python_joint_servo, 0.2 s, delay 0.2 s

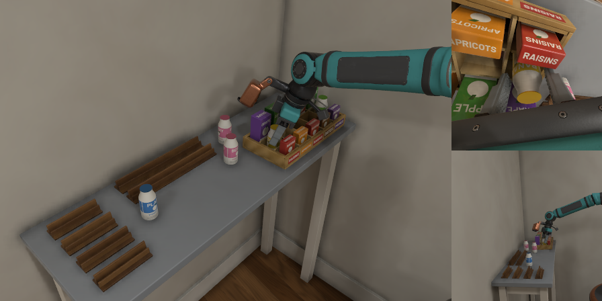R joints -6 -3 113 16 56 -48, 655 116 67, 23 25 -94, -74 68 0, 50. Camera -95 701 685, 71 -40 -58, -49 -87 0
arm.servo_j([-0.109, -0.059, 1.965, 0.275, 0.980, -0.845])
arm.gripper.move(0.050)

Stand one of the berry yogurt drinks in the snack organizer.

arm.servo_j([-0.110, -0.066, 1.945, 0.269, 1.004, -0.835])
